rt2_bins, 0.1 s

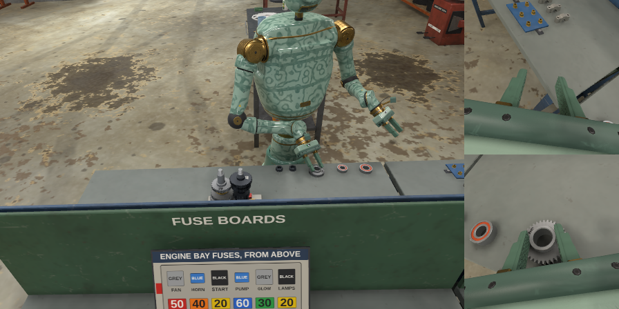R 394 -77 31, 82 6 -57, 6 -100 -3, 38. L 430 333 127, 74 36 -57, 45 -89 2, 45. Base. Camera 1368 -845 1018, -75 27 -60, 38 92 -5

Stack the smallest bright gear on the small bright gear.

0 128 128 128 128 128 128 254 128 128 128 128 128 128 151 128 128 128
